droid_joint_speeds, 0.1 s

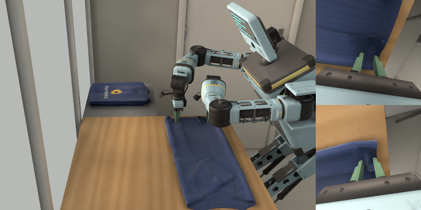R joints 127 22 -101 90 -86 81 -112, 542 -84 17, 0 -1 -100, -1 -100 1, 28. L joints 116 1 -89 104 83 -93 102, 369 -80 16, 1 0 -100, -2 -100 0, 28. Torso joints 320. Base. Camera 803 1444 874, -9 -89 -45, -100 9 3

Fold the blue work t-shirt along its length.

[-0.01, -0.02, 0.02, -0.02, 0.02, -0.01, 0.00, 0.76, 0.00, 0.04, 0.01, 0.04, 0.01, 0.00, 0.04, 0.76, 0.000, 0.000, 0.000, 0.00]
